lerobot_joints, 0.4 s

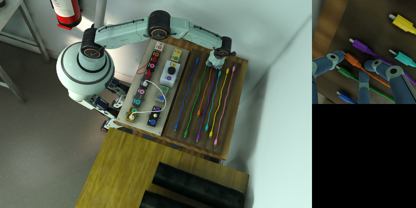R joints -15 42 62 11 62 100, 591 219 841, -1 22 -98, 0 -98 -22, 28, tips 0 -47 147, 8 5 147, -8 5 147. Torso joints 158. Base. Camera 456 -778 2196, -7 43 -90, 95 31 8
{"j1.pos": -15.1, "j2.pos": 42.2, "j3.pos": 62.0, "j4.pos": 10.9, "j5.pos": 62.5, "j6.pos": 99.9, "grip.pos": 20, "thumb_x.pos": 0.0, "thumb_y.pos": -46.7, "thumb_z.pos": 146.6, "index_x.pos": 8.1, "index_y.pos": 4.9, "index_z.pos": 146.6, "middle_x.pos": -8.5, "middle_y.pos": 4.9, "middle_z.pos": 146.7, "t1.pos": 158.3, "forward.pos": 0.0, "left.pos": 0.0, "turn_left.pos": 0.0}

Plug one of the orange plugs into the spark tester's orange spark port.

{"j1.pos": -1.3, "j2.pos": 44.6, "j3.pos": 71.8, "j4.pos": 59.2, "j5.pos": 66.5, "j6.pos": 59.0, "grip.pos": 16, "thumb_x.pos": 0.0, "thumb_y.pos": -39.1, "thumb_z.pos": 146.8, "index_x.pos": 8.2, "index_y.pos": 5.0, "index_z.pos": 146.8, "middle_x.pos": -8.1, "middle_y.pos": 4.6, "middle_z.pos": 146.8, "t1.pos": 158.3, "forward.pos": -0.2, "left.pos": -0.1, "turn_left.pos": 0.0}
